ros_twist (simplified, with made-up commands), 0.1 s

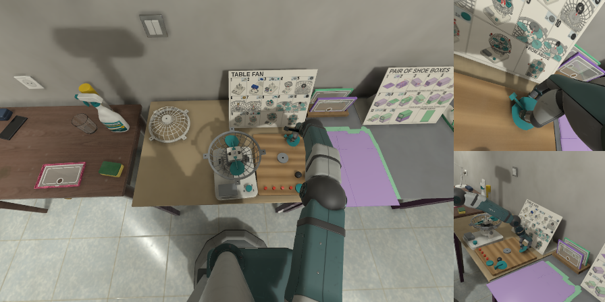R 284 697 44, -13 -16 -98, 41 89 -19, 7, tips 16 34 123, 21 60 123, 5 52 124. Base. Head 90 65. Camera -60 234 884, 0 42 -91, 100 0 0

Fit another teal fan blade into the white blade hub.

twist: {linear: {x: 0.000, y: -0.005, z: 0.061}, angular: {x: 0.00, y: 0.00, z: 0.00}}
gripper: {position: 0.000}
thumb: {thumb_x: 0.000, thumb_y: 0.000, thumb_z: 0.000}
index: {index_x: 0.000, index_y: 0.000, index_z: 0.000}
middle: {middle_x: 0.000, middle_y: 0.000, middle_z: 0.000}
cmd_vel: {linear: {x: 0.000, y: 0.000}, angular: {z: 0.00}}
head: {pan: 0.00, tilt: 0.00}
